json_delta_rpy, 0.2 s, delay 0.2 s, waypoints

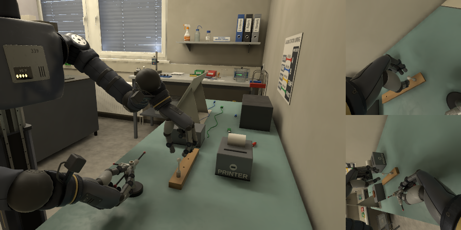R 532 -45 929, -15 99 0, 70 11 -71, 4, tips 14 36 124, 24 54 125, 5 56 123, -10 43 56, -22 42 51. L 624 86 961, 0 0 -100, -99 -12 0, 23, tips 15 -28 124, 24 -66 126, 7 -65 125, -10 -40 66, -21 -39 59. Camera 853 -439 1244, -41 86 -29, 90 44 2

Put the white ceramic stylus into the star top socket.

{"right": {"position": {"x": 0.2, "y": -0.6, "z": -2.7}, "rotation": {"roll": 0.1, "pitch": 0.2, "yaw": 0.0}, "grip": 0.00, "thumb": {"thumb_x": 1.0, "thumb_y": 13.6, "thumb_z": -4.2}, "index": {"index_x": -1.4, "index_y": -5.1, "index_z": -2.6}, "middle": {"middle_x": 0.0, "middle_y": -3.5, "middle_z": -1.9}, "ring": {"ring_x": -0.1, "ring_y": 0.2, "ring_z": -0.2}, "little": {"little_x": 0.7, "little_y": -1.0, "little_z": 1.0}}, "left": {"position": {"x": 0.2, "y": 0.1, "z": -18.1}, "rotation": {"roll": 0.1, "pitch": 0.0, "yaw": 0.0}, "grip": 0.23, "thumb": {"thumb_x": -0.2, "thumb_y": 0.1, "thumb_z": 0.0}, "index": {"index_x": 0.0, "index_y": 0.4, "index_z": 0.0}, "middle": {"middle_x": 0.2, "middle_y": 1.0, "middle_z": -0.1}, "ring": {"ring_x": 0.0, "ring_y": 0.0, "ring_z": -0.4}, "little": {"little_x": -0.2, "little_y": -0.1, "little_z": -0.5}}}
